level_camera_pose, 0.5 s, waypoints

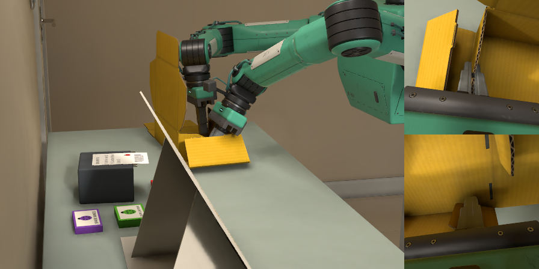R 3 469 1762, 11 99 -4, -30 7 95, 0. L 12 473 1557, -50 85 -16, -31 0 95, 3. Base. Camera 495, 0 26 96, 100 0 0
R501617691511599496470507595000 L503618639450585484469500595003 B500500500

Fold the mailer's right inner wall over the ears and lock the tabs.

R487609715492598482471514595000 L503620639447583483469500595000
